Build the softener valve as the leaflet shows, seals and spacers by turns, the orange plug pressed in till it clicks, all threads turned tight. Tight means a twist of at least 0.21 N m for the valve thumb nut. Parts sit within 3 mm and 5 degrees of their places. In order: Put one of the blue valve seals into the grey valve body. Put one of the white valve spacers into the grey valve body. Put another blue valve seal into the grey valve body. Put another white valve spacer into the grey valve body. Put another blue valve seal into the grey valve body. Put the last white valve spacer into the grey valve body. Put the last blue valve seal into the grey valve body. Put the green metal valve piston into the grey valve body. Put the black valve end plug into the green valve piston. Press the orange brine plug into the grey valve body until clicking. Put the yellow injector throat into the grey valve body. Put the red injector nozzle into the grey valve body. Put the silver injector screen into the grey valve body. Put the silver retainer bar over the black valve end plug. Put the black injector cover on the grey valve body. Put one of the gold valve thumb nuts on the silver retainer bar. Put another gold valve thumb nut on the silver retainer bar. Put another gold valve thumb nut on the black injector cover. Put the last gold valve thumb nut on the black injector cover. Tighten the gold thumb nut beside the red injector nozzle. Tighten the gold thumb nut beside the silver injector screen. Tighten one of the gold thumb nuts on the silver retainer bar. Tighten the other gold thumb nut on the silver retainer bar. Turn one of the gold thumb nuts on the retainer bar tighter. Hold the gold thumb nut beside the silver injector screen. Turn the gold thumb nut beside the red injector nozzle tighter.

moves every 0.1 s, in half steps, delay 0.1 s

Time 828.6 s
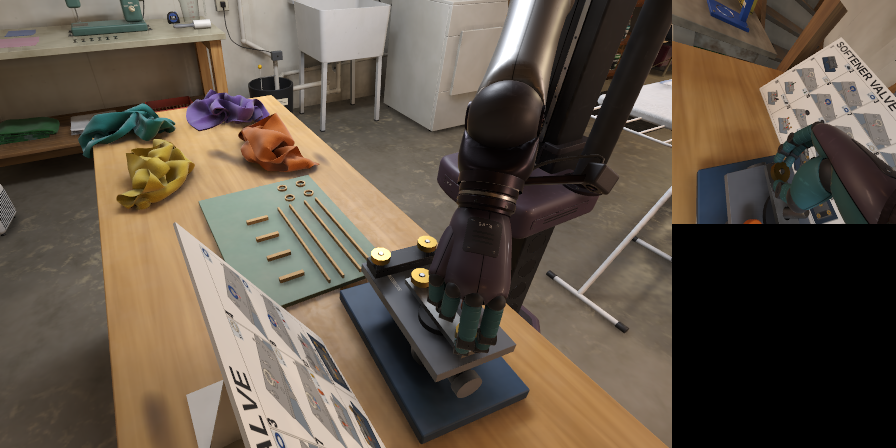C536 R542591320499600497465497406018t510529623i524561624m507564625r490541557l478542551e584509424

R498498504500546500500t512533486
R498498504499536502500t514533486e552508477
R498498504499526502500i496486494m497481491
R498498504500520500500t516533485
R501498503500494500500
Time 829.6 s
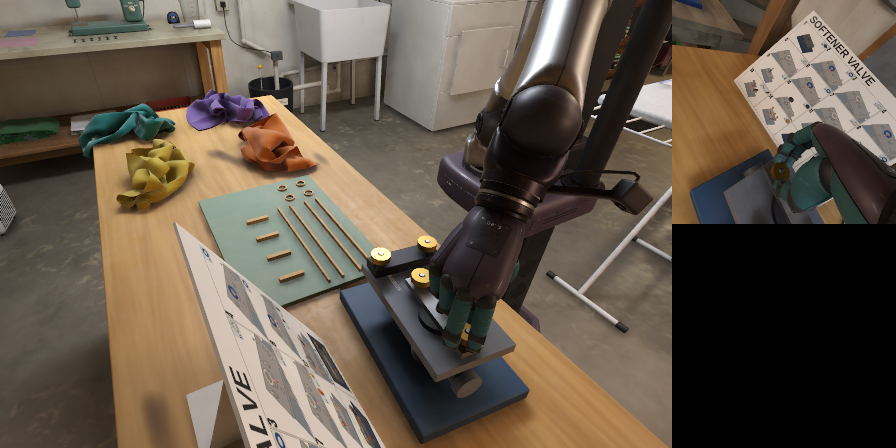C536 R542591320498600497442496419018t510530623i525561625m506564625r490543556l478542551e594509421

Rt501502500i500499500m500499500
Rt500498500i500502500m500502500
Rt500497500i500504500m500504500
Rt502494500i500507500m500507500r500499502l500499501
Rt504494500i499507500m500504500r500499504l501498503
Rt504497500l501498506
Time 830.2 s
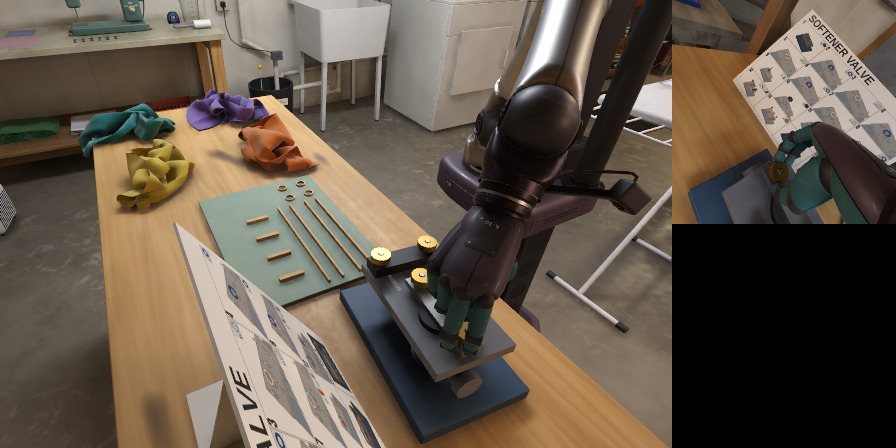C536 R542591320498600497442496419029t511524624i525567625m506570625r490542557l478541551e594510421

Rt503500501i499501501r500499506l500499504
Rl500500502
Rr500499505l500500502
Rr500500502
Rm501500500r500500502
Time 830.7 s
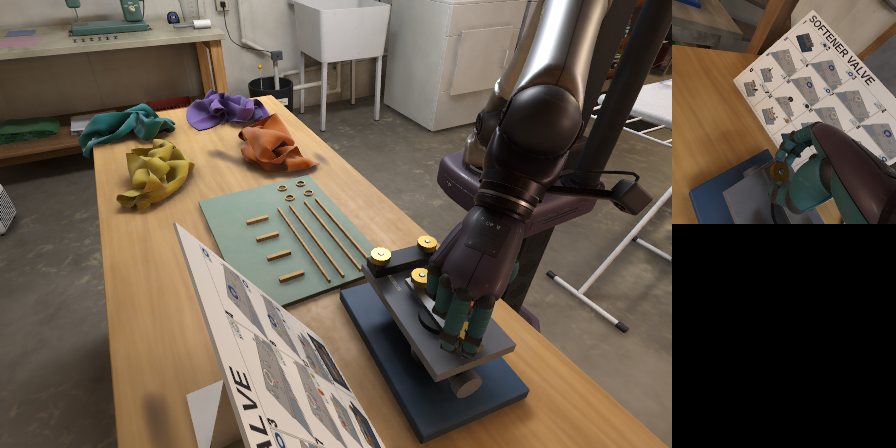C536 R542591320498600497442496419032t514523625i524570626m506570625r490540565l478540557e594510421

Rl501500501
Rl501500501
R500488504
R497466510500496500500l500500501
R491444527500488500500l500499501
R480432553500476500500
R467436578500468500500
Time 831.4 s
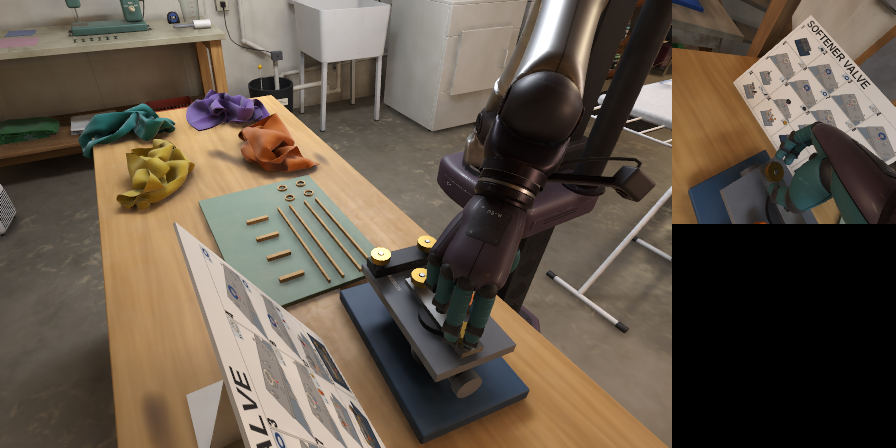C536 R542586321498600497444496417032t514523625i524570626m507570625r490540566l478539559e593508424

R460448596500462500500
R462472593500462500500
R470510577501462498500
R480540553501470498500
R488554528500482500500
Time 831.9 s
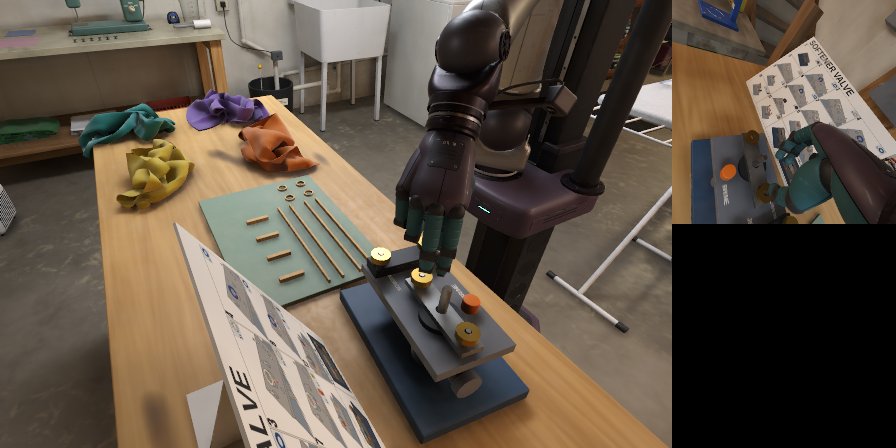C536 R534578339499600497468496405032t514523625i524570626m507570625r490540566l478539559e586503440

R495544513
R499526506500498500500
hold
hold
R501498503
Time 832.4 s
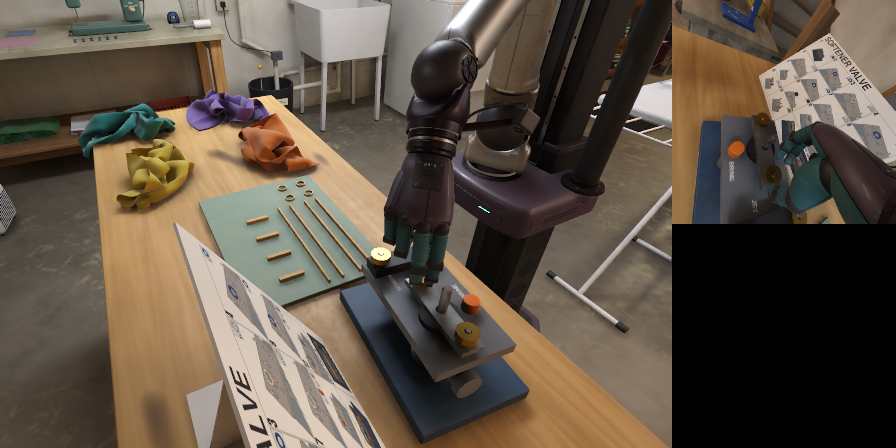C536 R532586343499600497476497403032t514523625i524570626m507570625r490540566l478539559e583503440

hold
R501502503
R501512503
R501522503
R501524503
R501518503
hold
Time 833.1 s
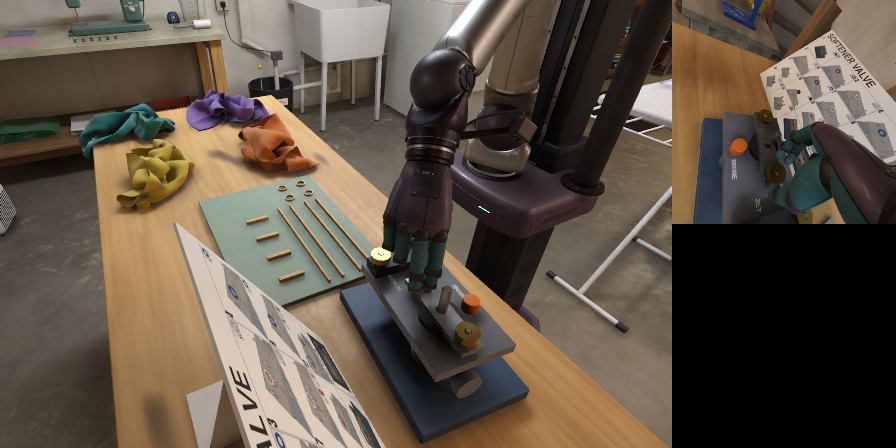C536 R532589343500600497476497403032t514523625i524570626m507570625r490540566l478539559e583504439

hold
hold
Rt501506500i500493500m500495500
hold
Rt500506500i500492499m500495500
Rt500500499i500497499m500495500
